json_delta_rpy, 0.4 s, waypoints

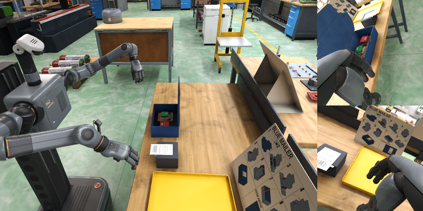R 542 -295 183, 9 23 -97, 99 -12 6, 58, tips 17 9 123, 27 84 125, 6 84 125, -16 84 121. L 463 463 196, -12 0 -99, -59 80 7, 34, tips 17 -22 124, 26 -72 125, 6 -72 125, -15 -73 121. Base. Camera 741 -913 843, -7 84 -53, 100 6 -4

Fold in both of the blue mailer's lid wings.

{"right": {"position": {"x": 4.2, "y": 0.1, "z": -2.7}, "rotation": {"roll": 0.0, "pitch": 0.4, "yaw": 0.0}, "thumb": {"thumb_x": -0.8, "thumb_y": -0.3, "thumb_z": 0.0}, "index": {"index_x": 0.3, "index_y": 0.2, "index_z": 0.0}, "middle": {"middle_x": 0.0, "middle_y": 0.2, "middle_z": 0.0}, "ring": {"ring_x": 0.2, "ring_y": 0.2, "ring_z": 0.0}}, "left": {"position": {"x": 3.8, "y": -0.2, "z": -2.8}, "rotation": {"roll": 0.0, "pitch": 0.3, "yaw": -0.7}, "thumb": {"thumb_x": 0.1, "thumb_y": 0.2, "thumb_z": 0.0}, "index": {"index_x": 0.1, "index_y": -0.4, "index_z": 0.1}, "middle": {"middle_x": 0.0, "middle_y": -0.1, "middle_z": 0.1}, "ring": {"ring_x": -0.3, "ring_y": 0.1, "ring_z": 0.0}}, "base": {"forward": 1.7, "left": 0.0, "turn_left": 0.0}}
